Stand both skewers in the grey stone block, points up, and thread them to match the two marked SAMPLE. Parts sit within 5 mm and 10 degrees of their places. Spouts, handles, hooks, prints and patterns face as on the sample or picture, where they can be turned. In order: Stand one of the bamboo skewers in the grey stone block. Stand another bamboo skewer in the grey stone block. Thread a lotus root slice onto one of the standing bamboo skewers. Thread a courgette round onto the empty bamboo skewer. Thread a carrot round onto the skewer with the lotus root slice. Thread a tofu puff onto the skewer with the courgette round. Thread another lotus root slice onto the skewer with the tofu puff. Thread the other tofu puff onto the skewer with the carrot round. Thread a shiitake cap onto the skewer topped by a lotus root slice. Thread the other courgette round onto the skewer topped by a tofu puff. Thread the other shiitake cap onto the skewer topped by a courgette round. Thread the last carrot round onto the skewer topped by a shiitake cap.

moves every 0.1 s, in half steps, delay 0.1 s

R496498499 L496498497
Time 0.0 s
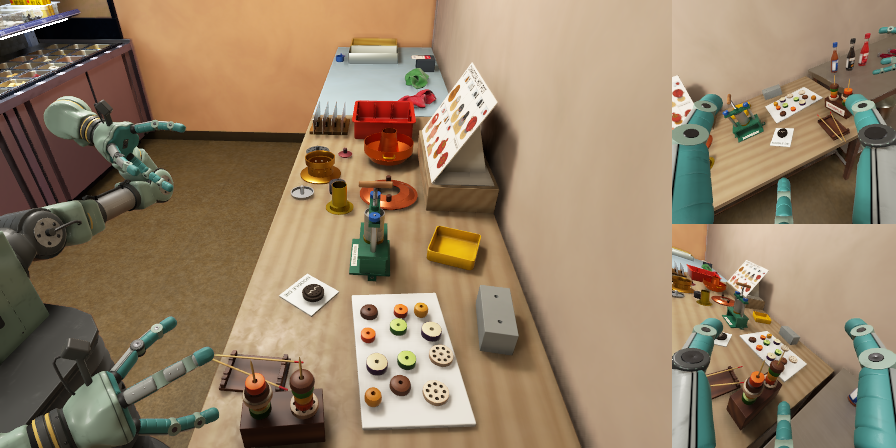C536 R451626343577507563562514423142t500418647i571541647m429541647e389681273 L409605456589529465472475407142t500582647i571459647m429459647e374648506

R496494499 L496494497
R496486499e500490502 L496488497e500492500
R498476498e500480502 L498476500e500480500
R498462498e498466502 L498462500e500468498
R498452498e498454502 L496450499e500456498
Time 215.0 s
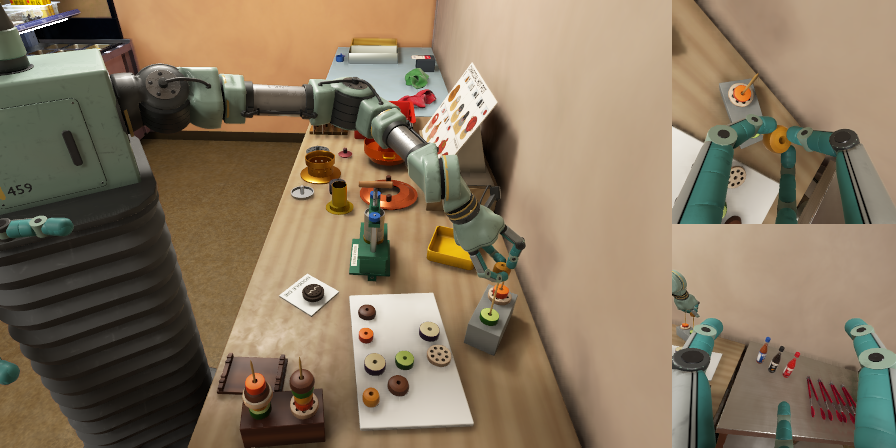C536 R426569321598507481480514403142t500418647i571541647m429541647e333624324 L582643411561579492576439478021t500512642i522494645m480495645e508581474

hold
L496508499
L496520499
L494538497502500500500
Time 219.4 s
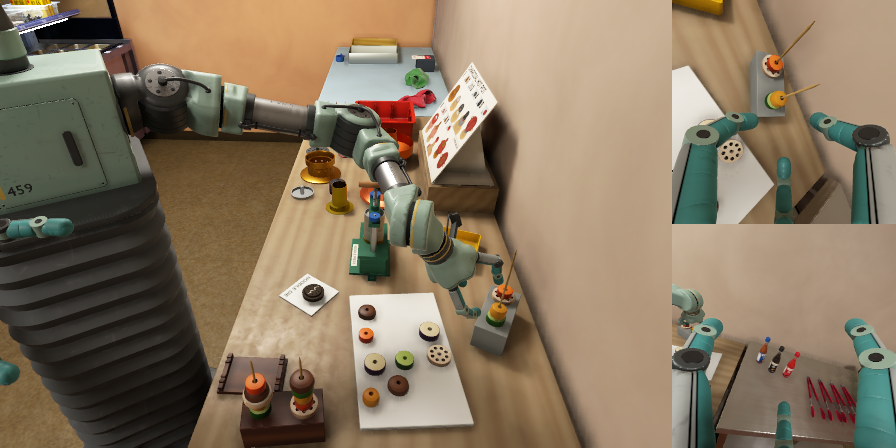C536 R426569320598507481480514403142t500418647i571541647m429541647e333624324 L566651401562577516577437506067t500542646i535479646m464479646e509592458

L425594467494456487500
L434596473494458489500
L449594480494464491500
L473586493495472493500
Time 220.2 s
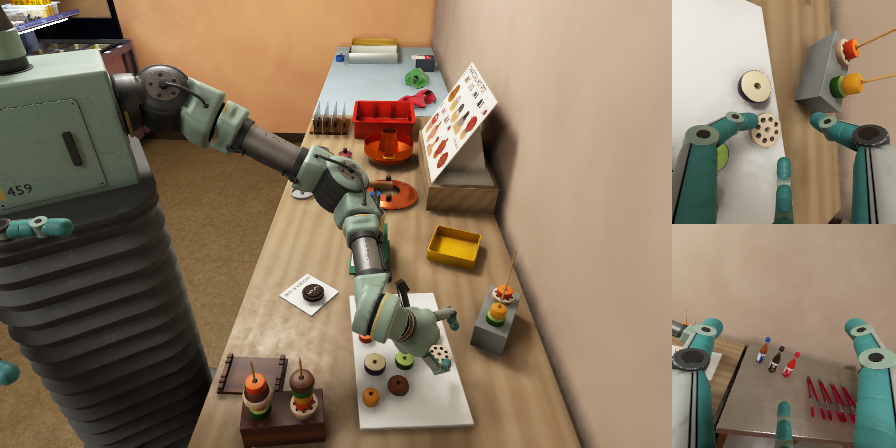C536 R426569320598507481480514403142t500418647i571541647m429541647e333624324 L552680395560572535563431535067t500542646i535479646m464479646e502611439

hold
hold
L509506508
L520516514
L521528516
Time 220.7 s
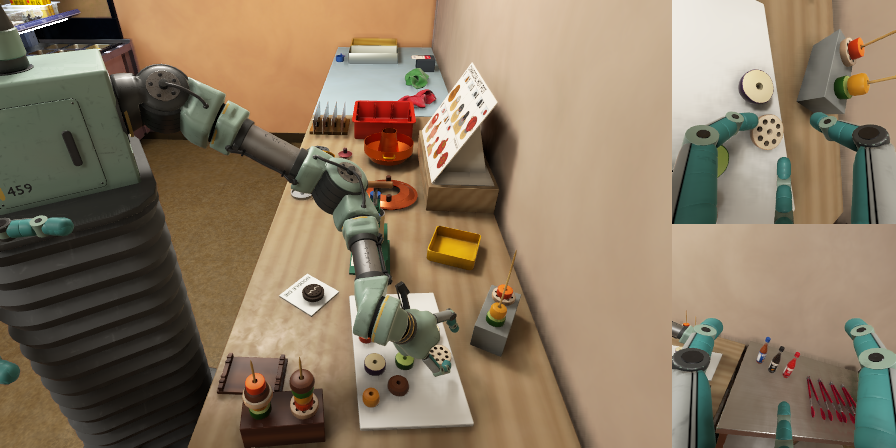C536 R426569321598507481480514403142t500418647i571541647m429541647e333624324 L553681396560572535563431536067t500542646i535479646m464479646e502612439

L512532511
L503524505
hold
hold
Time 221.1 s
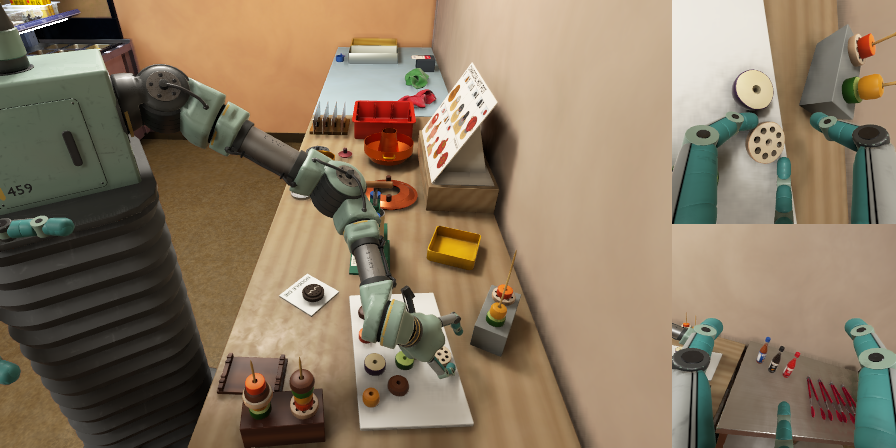C536 R426569321598507481480514403142t500418647i571541647m429541647e333624324 L556686398560572535563431536067t500542646i535479646m464479646e501613438

Lt500496500i497501500m503501500
Lt500488500i490505500m510505500
hold
Lt500488500i490505500m510505500
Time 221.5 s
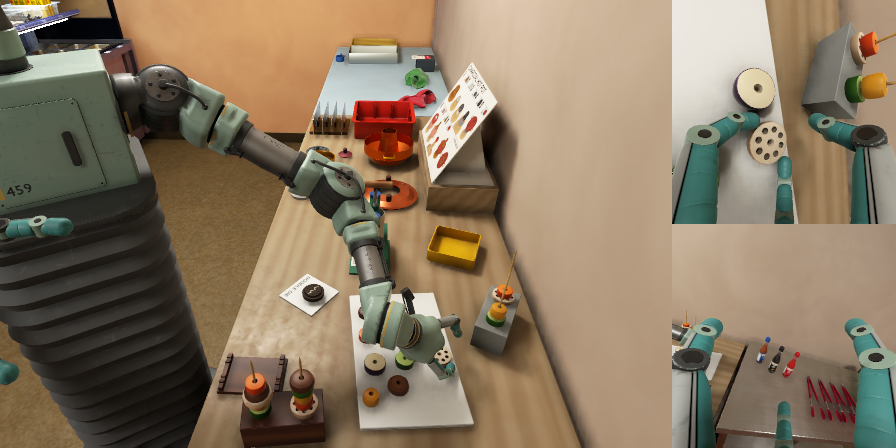C536 R426569320598507481480514403142t500418647i571541647m429541647e333624324 L556686398560572535563431536060t500538646i533481646m467482646e501614438

Lt500489500i501498500m499498500
Lt500499499i495502498m505501498
Lt500497498i488506496m512505496
Lt500493496i480510493m520510493
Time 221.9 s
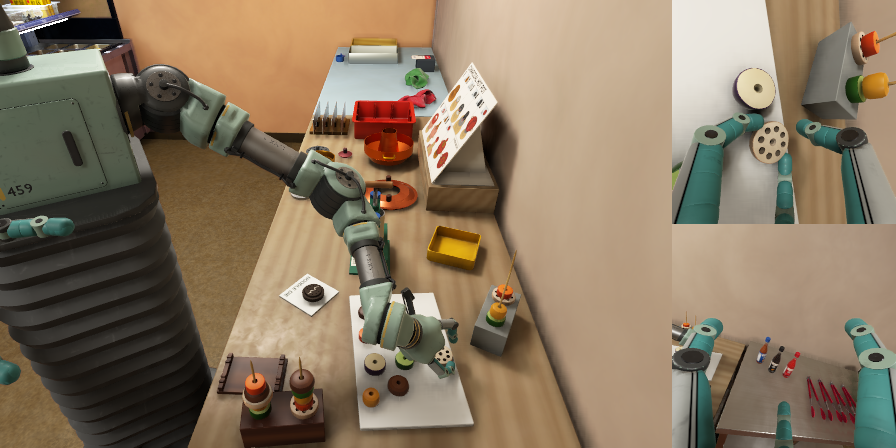C536 R426569321598507481480514403142t500418647i571541647m429541647e333624324 L556687398560572535563431536047t500524646i531483647m469483647e501614438

Lt500490495i479510492m521510492
hold
Lt500497499
hold
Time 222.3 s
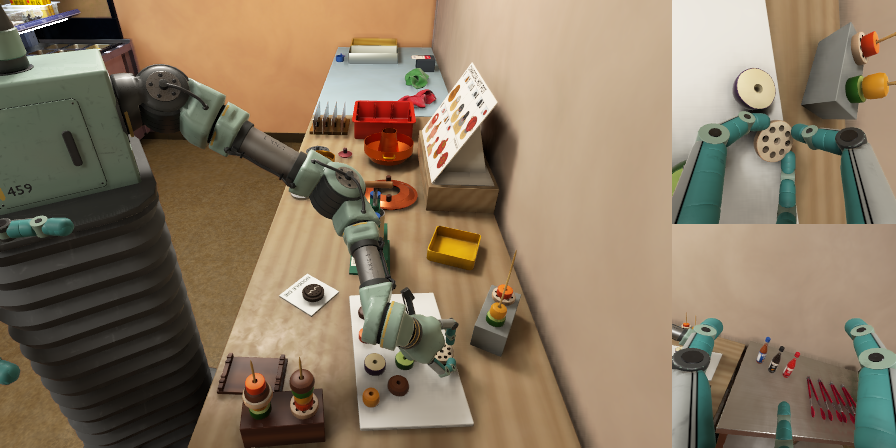C536 R426569321598507481480514403142t500418647i571541647m429541647e333624324 L556687398560572535563431536035t500517641i528491645m472490645e501614438

Lt500501501m518504494
Li482503494
hold
hold
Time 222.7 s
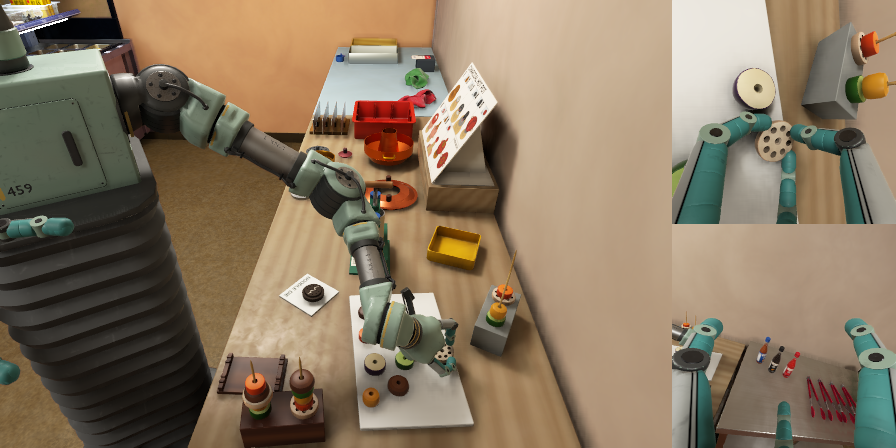C536 R426569321598507481480514403142t500418647i571541647m429541647e333624324 L556686398560572535563431536033t500517642i527491645m473492645e501614438

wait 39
L498480502
L500462502500502500500
L503438505500508500500
L506422509500516502500
